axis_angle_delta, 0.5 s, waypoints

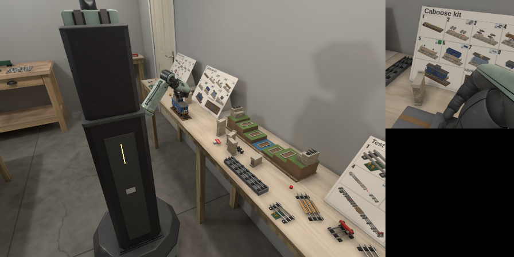R 291 -477 136, 51 0 -86, 0 -100 0, 0, tips 21 42 148, 22 68 149, 8 53 88, -14 48 78. Base. Camera -1053 45 692, 79 -36 -50, -42 -91 -1

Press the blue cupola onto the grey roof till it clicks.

position: -0.2 0.1 -1.8; rotation: 0.20 0.69 -0.69 0.1; gripper: 0.1; thumb: -0.1 0.1 -0.1; index: 0.0 0.1 0.0; middle: 0.0 0.0 0.0; ring: 0.0 0.0 0.1
base: 0.0 0.0 0.0
